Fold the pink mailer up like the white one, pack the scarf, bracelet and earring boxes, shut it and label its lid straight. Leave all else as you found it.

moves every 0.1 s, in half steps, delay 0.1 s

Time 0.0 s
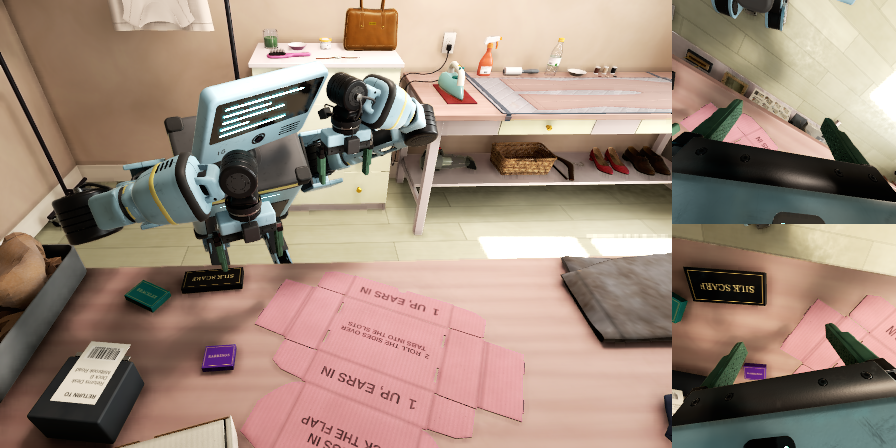C538 R456650399499600501591500541110e382616394 L507630456500600500591500541110e559612500

hold
R500496500 L500496500
R499488501e504504496 L499490501e499490501
R500478503e507502496 L499480501e498480504
R500472503e507492499 L499470501e497470506
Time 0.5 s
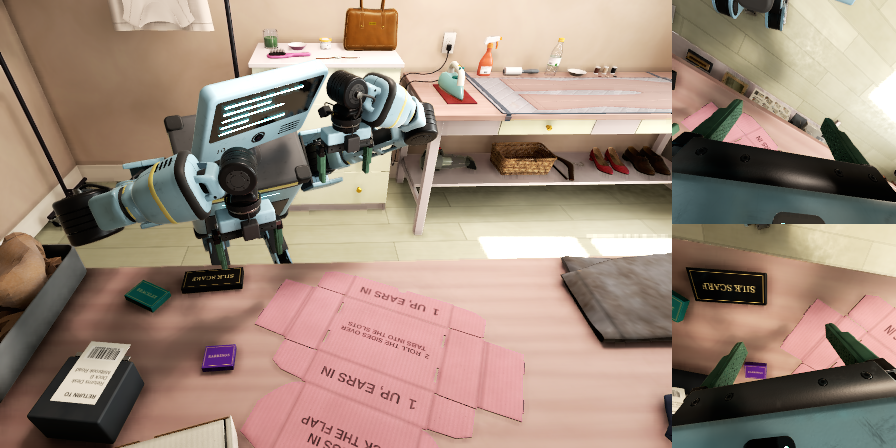C538 R455647399499600500591500541110e383616393 L507627457500600499591500541110e559610500

R499464501e504482502 L500464503e497464506
R500454500e504472504 L499456501499500499500e496456507
R500448500e507466507 L500448500e493452507
R500452500e507468507 L500450500e493456504
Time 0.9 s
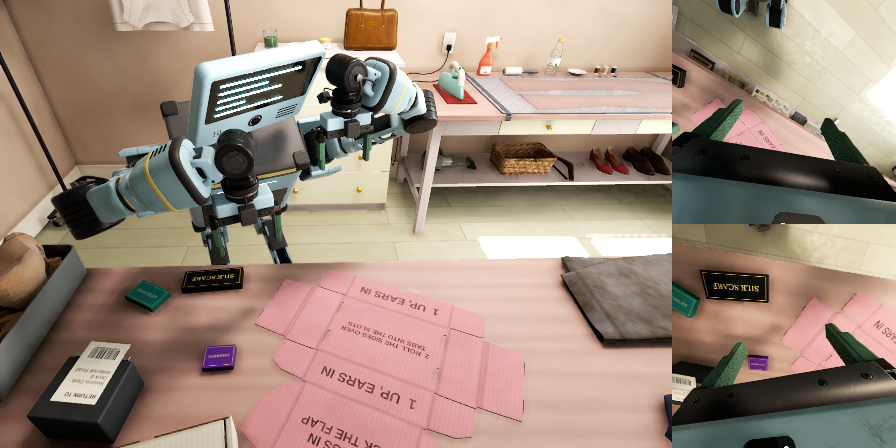C538 R455637400499600500591500541110e385610395 L506617457501600499591500541110e558601501

R500456500499500499500e504470507 L500456500e494458505
R500460500e503468506 L500460500e496460507
R500464500e503468506 L500464500e497462506
R500462500e504466507 L501462499e497460506
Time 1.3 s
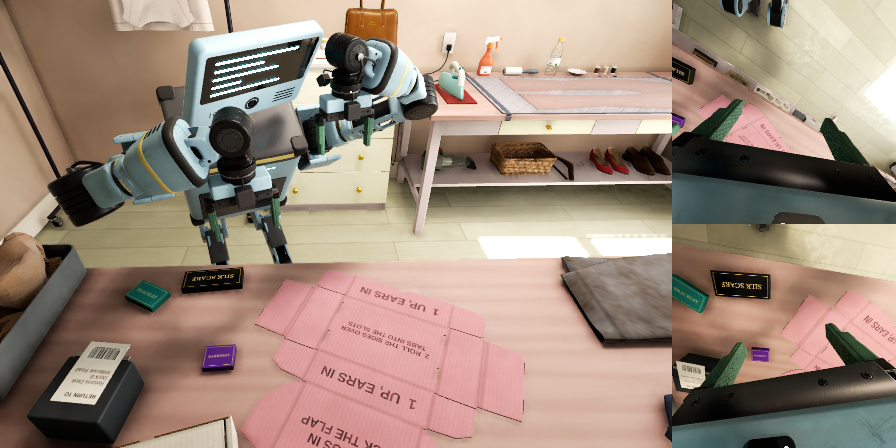C538 R455628400500600500591500541110e385603396 L506608457501600499591500541110e556592502

R501460499e504464507 L501460499e496460507
R501460499e504466507 L500460500e496462504
R500462500e503468506 L500462500e497462506
R500460500e503466506 L500460500e497460506
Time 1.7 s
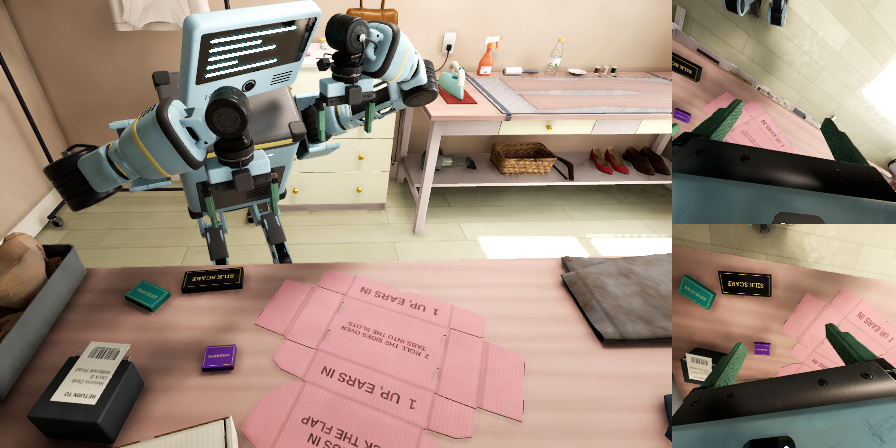C538 R455619400500600500591500541110e386595397 L507599457501600499591500541110e555583503

R500458500e504464507 L500458500e496458504
R500460500e503464506 L500460500e497458506
R500458500e503462506 L500458500e494458505
R500458500e504462507 L500458500e496458504
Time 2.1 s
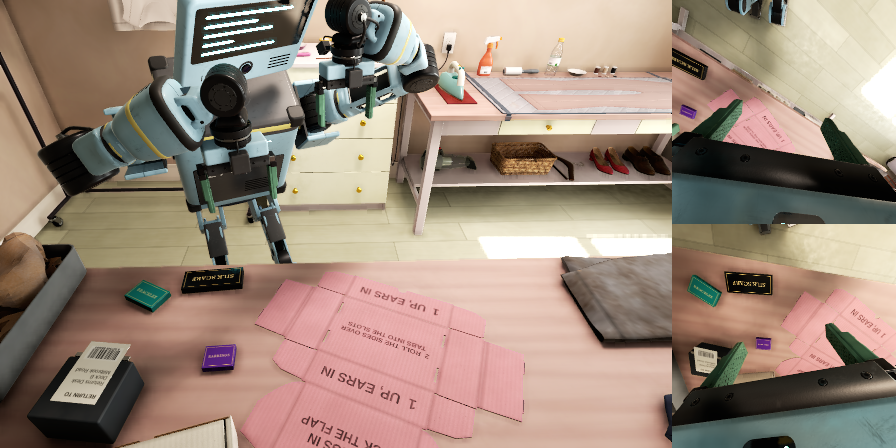C538 R455610400500600500591500541110e386587399 L507590457501600499591500542110e554573505

R500460500e503464506 L500460500e496460504
R500462500e503466506 L500462500e497462506
R500464500e503466506 L500462500e497462506
R500460500e503462506 L500460500e496460504
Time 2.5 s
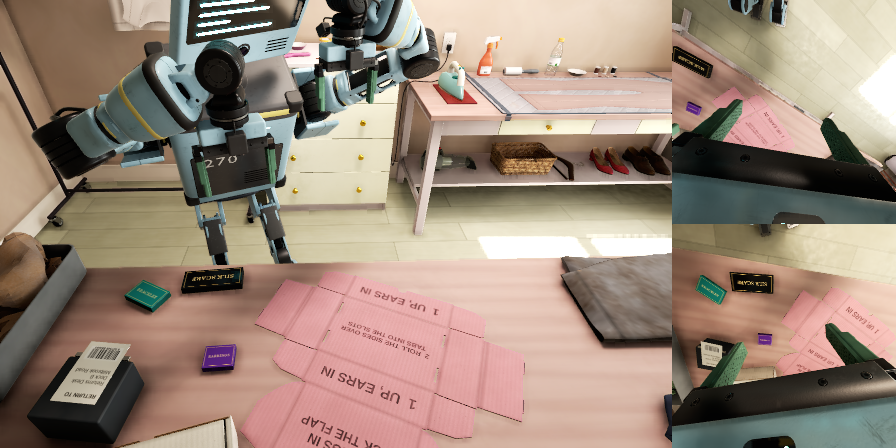C538 R455601400500600500591500541110e387580400 L507581457501600499591500541110e553565506

R500458500e504462507 L500460500e496460504
R500464500e503466506 L500464500e497462503
R500462500e503464506 L500460500e497460503
R499460499e503460509 L500458497e497458506
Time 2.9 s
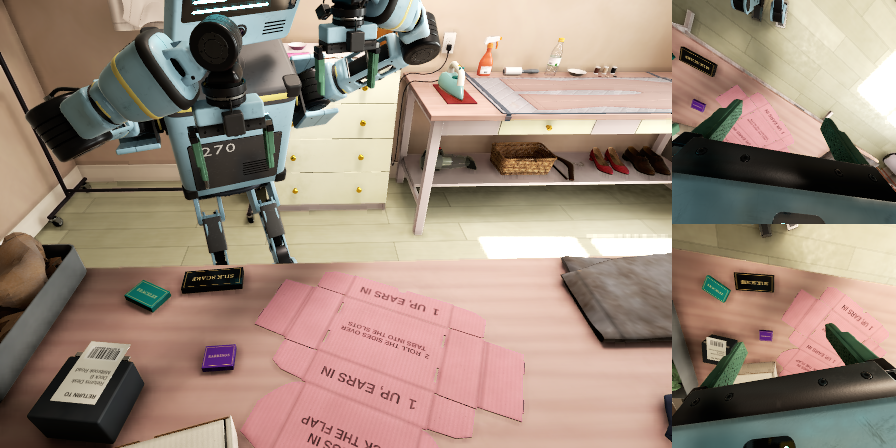C538 R455592400500600500591500541110e387572401 L507572457501600499591500541110e553556506

R499466499e500462508 L501464499e497462506
R501476499501500501500e500470506 L501476499501500501500e500468506
R501486499e501478504 L501486499e501478504
R501498499
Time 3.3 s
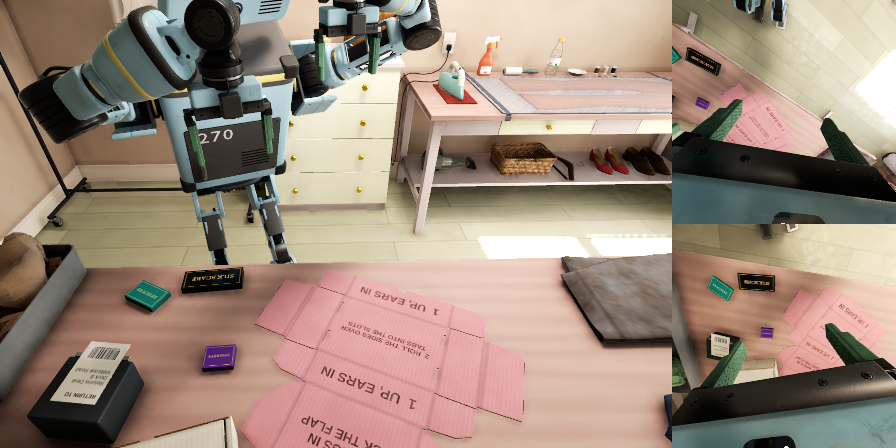C538 R456586399500600500591500541110e387565403 L507566457500600499591500541110e552549507

L500502497
hold
hold
hold
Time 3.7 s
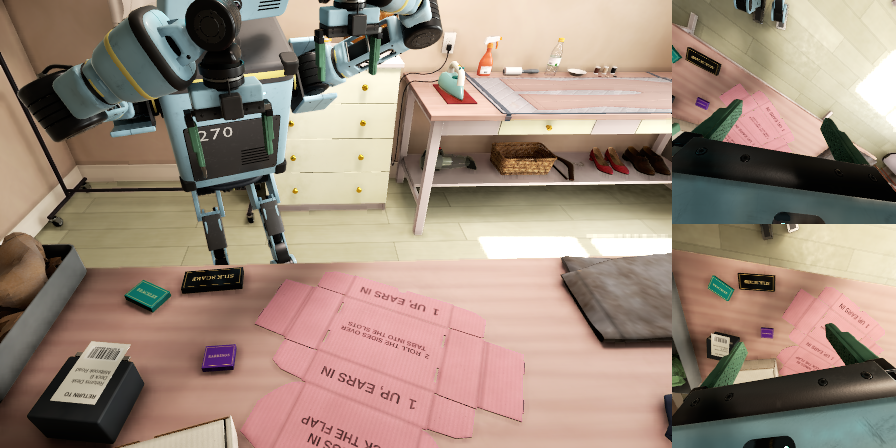C538 R456587399499600500591500541110e387565403 L507567456500600500591500541110e552549507

hold
B500501499
B501504498
B503507497
B504510495
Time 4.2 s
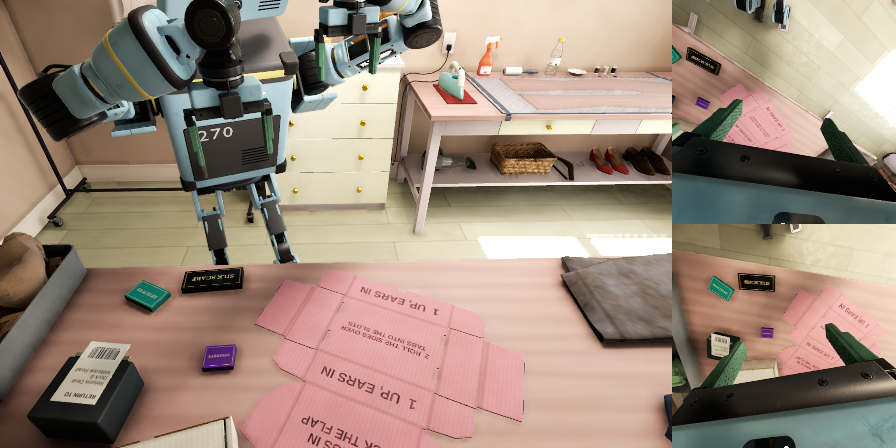C538 R456587399499600500591500541110e388565403 L507567456500600499591500541110e554549507

L503500500 B505513493
B506516492
B507519491
B508522489
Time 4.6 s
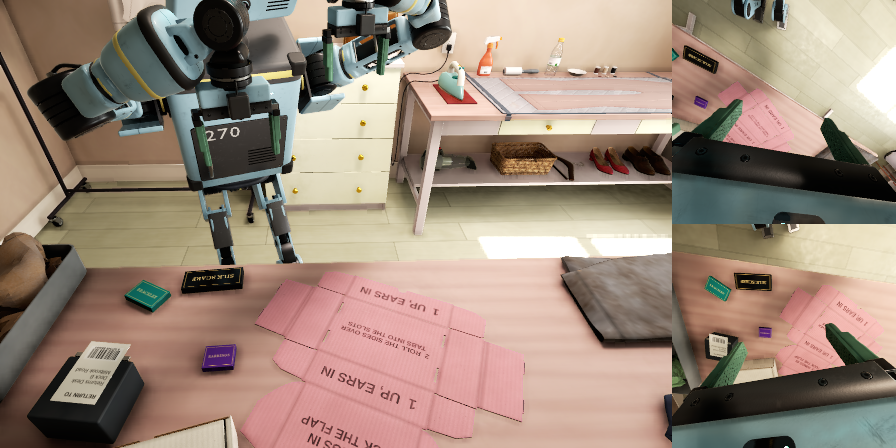C538 R460587399499600500592500539110e392565404 L513567455500600499592500539110e561549504

B509525488
B510527487
B511529485
B512530484
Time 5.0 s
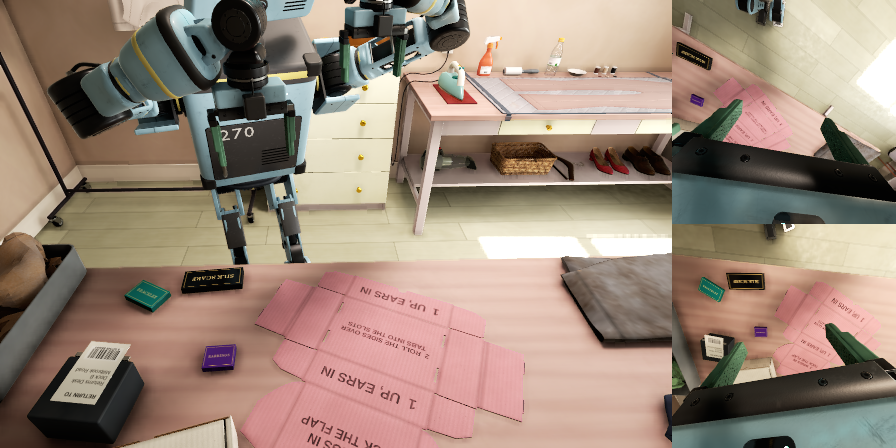C538 R467587398499600500594500535110e400565406 L522567452500600499593500536110e572549499

B513532483
B513534483
B513536482
B514537482
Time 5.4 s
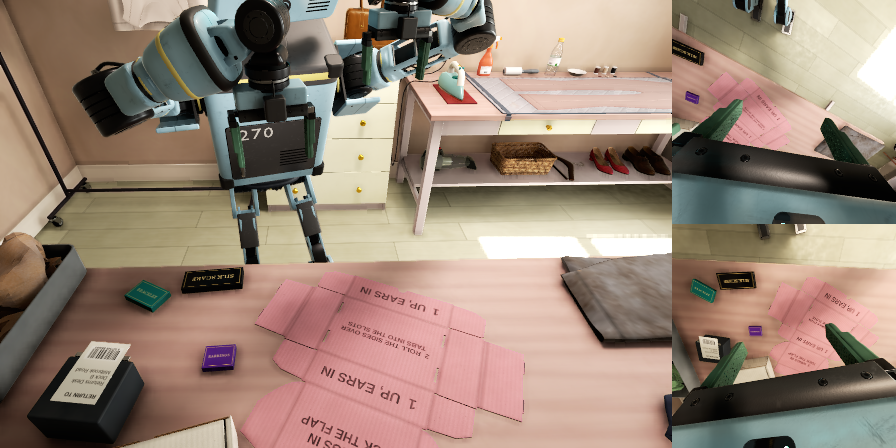C538 R476587396500600501595500530110e410565408 L534567447500600499595500531110e587549491

B514537482
B515538481
B515539480
B515539480
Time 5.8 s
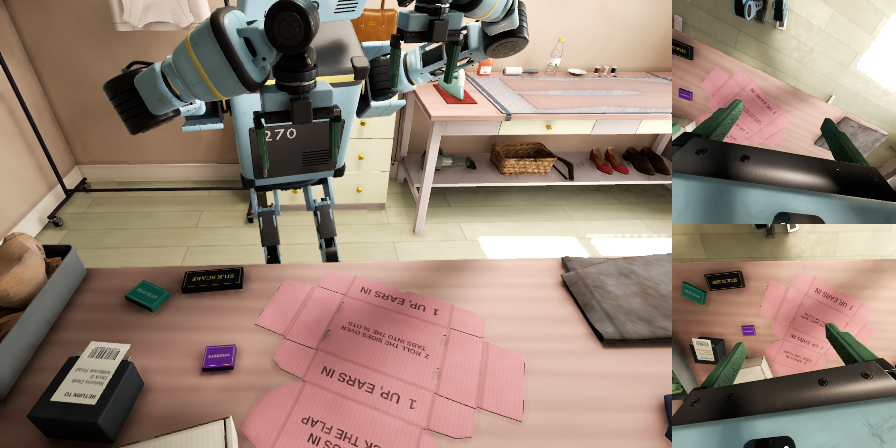C538 R487587394500600500597500525110e422565410 L547567442500600499597500525110e603549482

B515538481
B514537481
B514537481
B514537481
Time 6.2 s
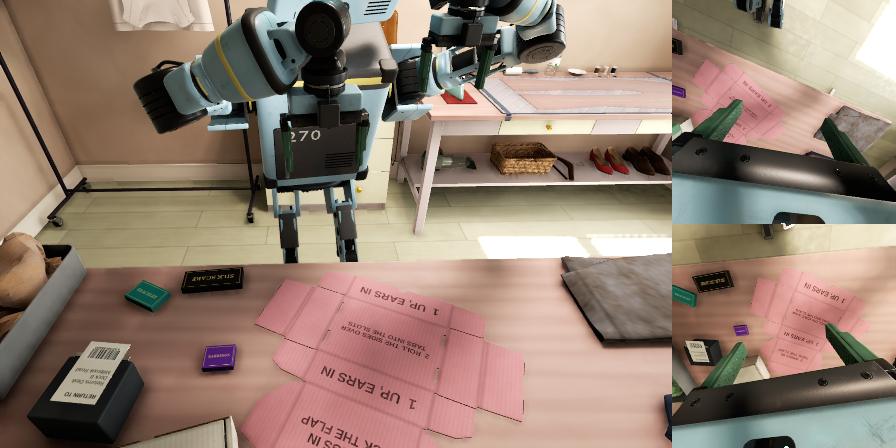C538 R497587391500600501598500519110e433565411 L561567435500600499598500519110e619549472

B514536482
B513534483
B512532484
B511530485
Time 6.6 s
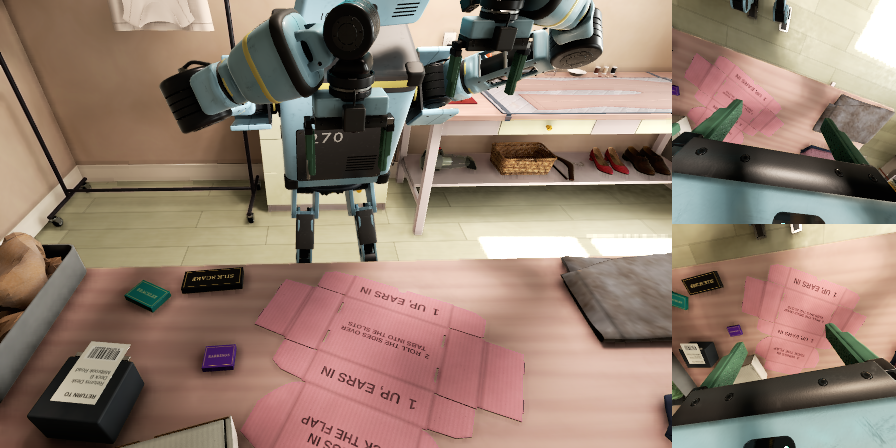C538 R507587388499600501599500513110e444565411 L573567428500600499599500514110e632549463

B511528486
B510527487
B509524488
B508521489
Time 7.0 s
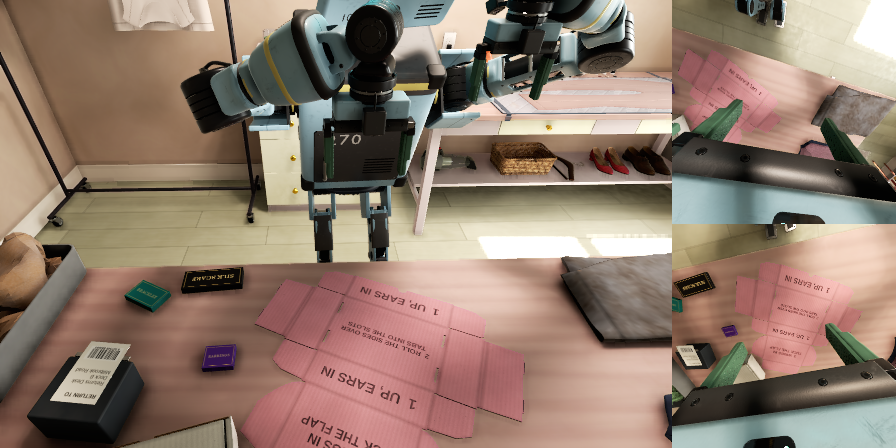C538 R515587385499600501600500509110e452565411 L582567422500600499600500510110e642549455

B507519490
B506516492
B505513494
B504510495
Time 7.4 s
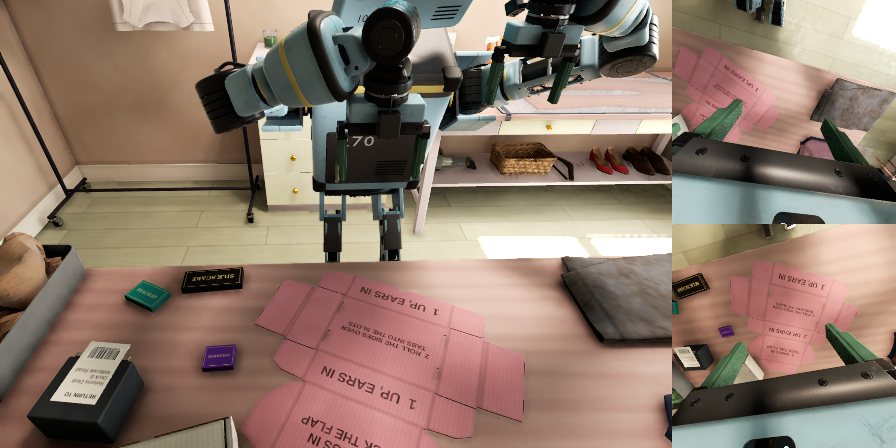C538 R519587383499600501600500506110e457565410 L587567418500600499600500507110e648549449

B502507496
B501504498
hold
hold
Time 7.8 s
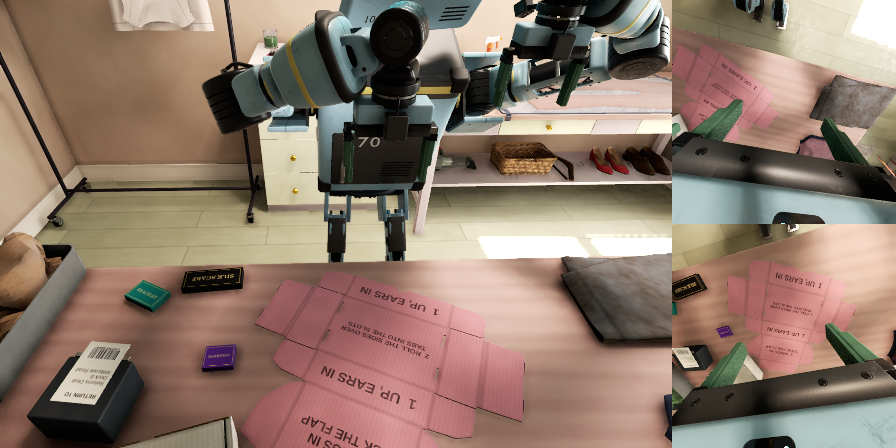C538 R521587382500600501600500505110e458565410 L589567417500600499600500506110e650549448

hold
R494518505500502500497e483502502 L488512467491496505500
R490538512499506499492e466502505 L480524429480494511495
R484562518500510497500e447498511 L470534386467492515500
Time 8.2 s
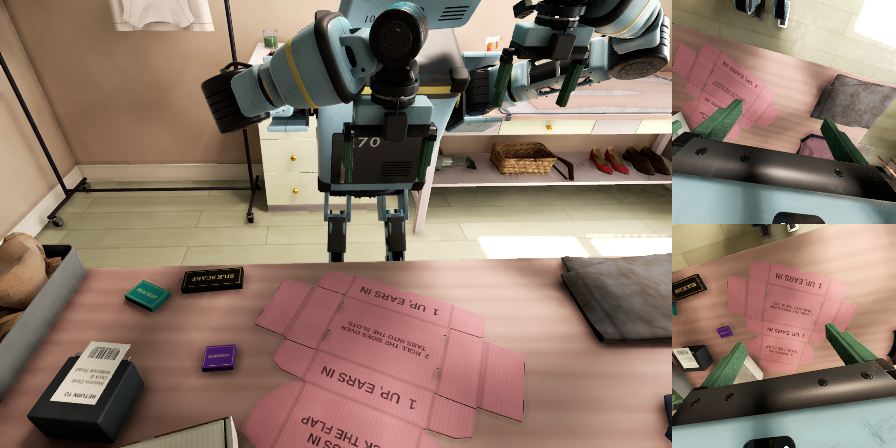C538 R520589383500600500600500504102e454565411 L587568412497600495600503508110e649550446

R478578523500512497495e440496515 L463538353454492518494
R475582526499512496500e444512511 L465536338446496518500
R477584528499512496495e446530507 L473528331439498514497
R478586526502512496500 L477518330433504508500
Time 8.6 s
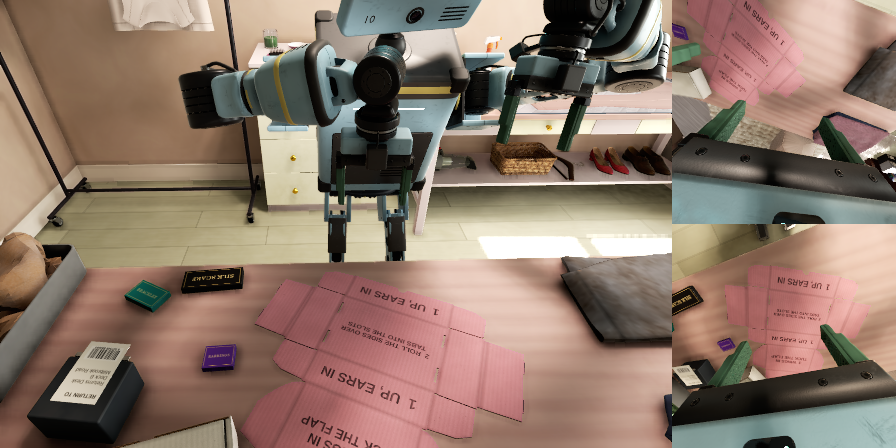C538 R515606389502600499600498495092e442568413 L580576380486591461598518508099e647558440

R478584526502512496495 L477508330426512503497e491540473
R477584525500512497500 L474498341419520496500e494544476
R477584528500514497495 L470486360415526489497e492550474
R478582526499514496500 L461480394420534482500e494548479
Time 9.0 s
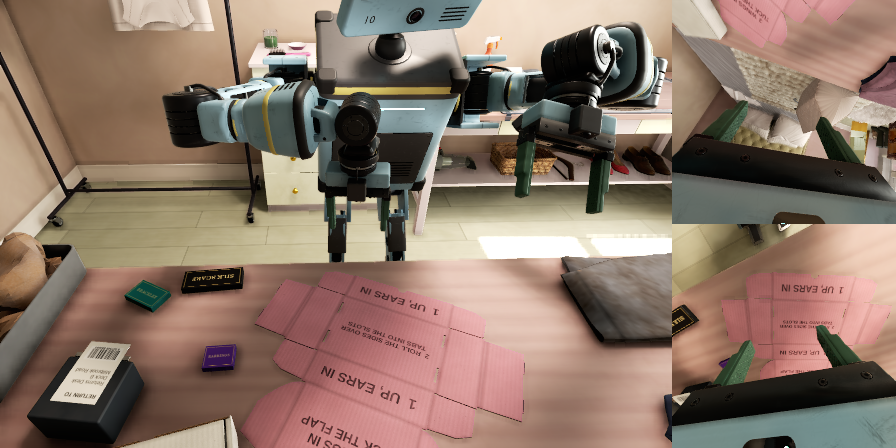C538 R510625395504600499599496486082e433577415 L575577345479558421598517487093e645567434

R477586528499512496495 L447484423423540474497
R475584526500512497500 L436488456426544468500
R477582525500512497495e470536517 L428496482432548465497
R478586526500512497500e471538519 L422516508436552461500
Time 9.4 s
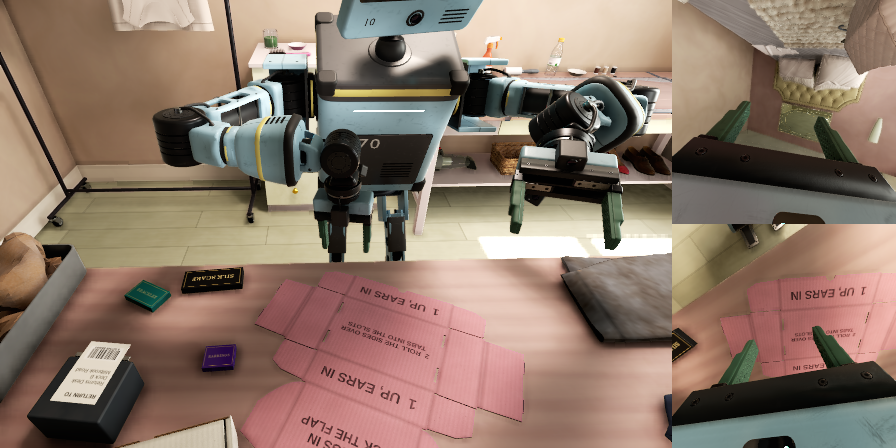C538 R505644401507600498597493476072e426588418 L563574330459515410588481457087e643578430

R478584526499512496495e474542519 L417530529440552457497
R477588528500512497500e474546519 L417554546446554454500
R478580526500512497497 L422566560449556452497
R481564521499510499500 L431584570455556449500
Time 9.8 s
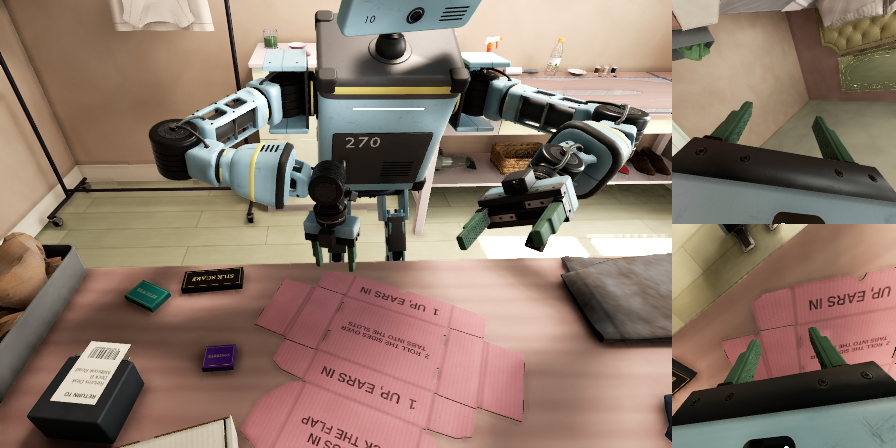C538 R500663407509600497594491467064e420597422 L545583338428499431553435446081e642586428

R485548517499508499500 L441604577458556446497
R493524507 L456618582462558445500
R499506501 L473630583468556442497
L496636581471554440500
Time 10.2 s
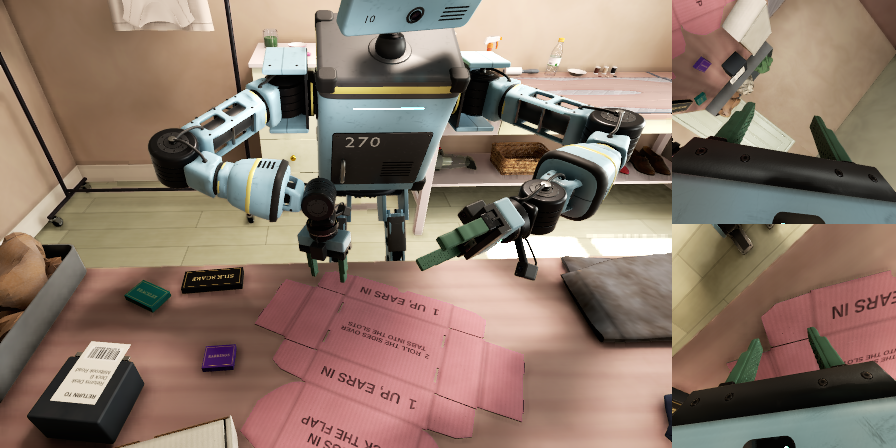C538 R497671409510599496592490463064e418601424 L534607355408518465498408460075e640585427

L515642577474554437496
R500500500 L536644568477554434500
L558644561478554430500
L581634548481550430500
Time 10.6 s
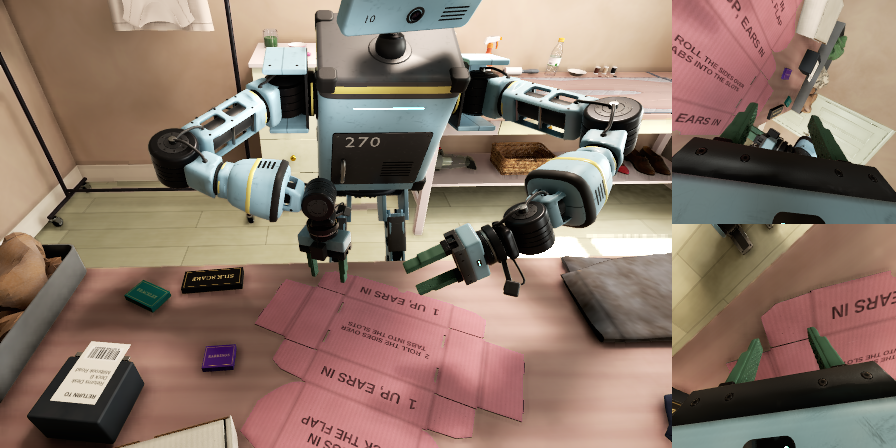C538 R497671410509599496592490463064e418601424 L539639371418558494443418491071e635578424

L599622536482546429494
L617604522484542425500e469472491
L624582509487538425500e482496492
L609554499489528439500e489502494
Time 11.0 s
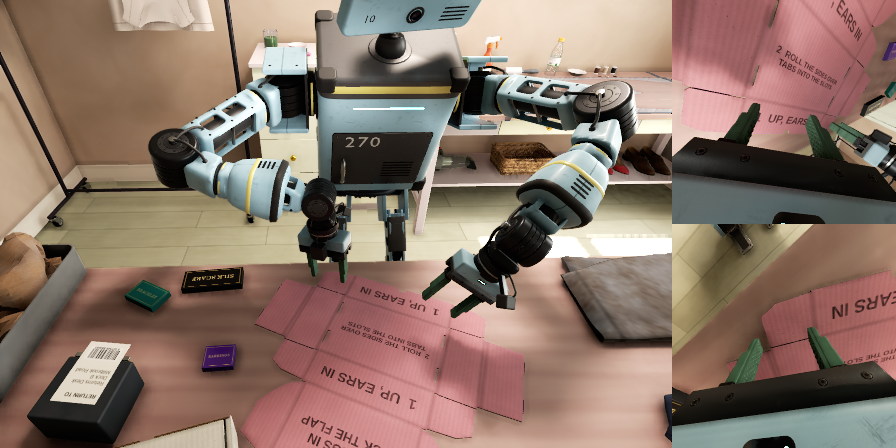C538 R497671409509599496592490463064e418600424 L563664378462592506411461525065e629573422

L579528494491516456500e497506497
L543508493495508474500e503508500
L516504499499504490500e503508500
L503502500e503506500
